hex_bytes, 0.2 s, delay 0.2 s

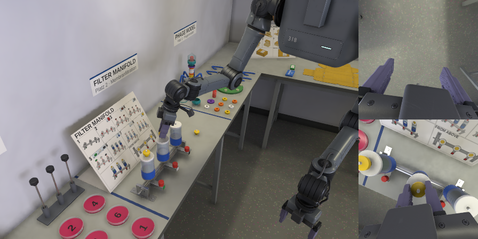R -74 688 922, -29 96 -4, -12 0 99, 28. L 411 843 564, 0 100 0, -65 0 76, 94. Base. Camera 904, 0 56 83, 100 0 0

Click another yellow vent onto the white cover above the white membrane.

7FD803807800800800CE0800800800800800800000800800800
